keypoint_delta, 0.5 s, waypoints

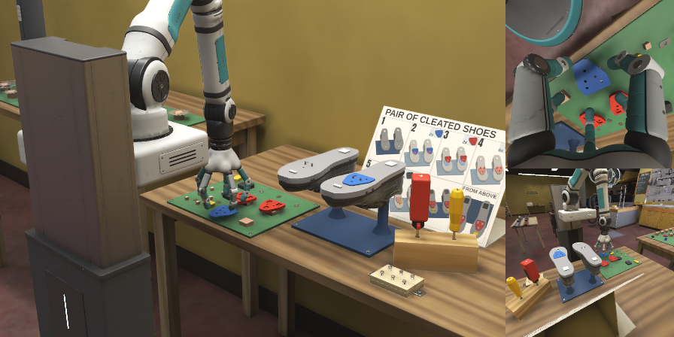R -95 755 1800, 0 100 0, 70 0 72, 94, tips 0 -55 147, 52 -17 146, 32 44 146, -32 45 147, -52 -17 147. Base. Camera 809, -1 35 94, 100 2 0

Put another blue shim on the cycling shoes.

R502534501503501504497501497t500500500i500500500m500500500r499500500l500500500
